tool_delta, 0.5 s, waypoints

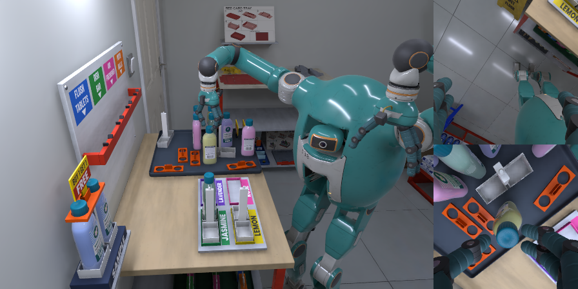R -32 492 1084, 0 100 0, 81 0 -59, 37, tips 0 -27 145, 12 27 146, -12 26 146. L 403 360 615, 0 100 0, -58 0 81, 126, tips 0 75 145, 12 -74 147, -12 -74 147. Base. Camera 676, 0 47 88, 100 0 0

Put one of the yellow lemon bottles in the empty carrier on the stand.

R500500515500499499470t500523493i500481496m500480495 B500500500
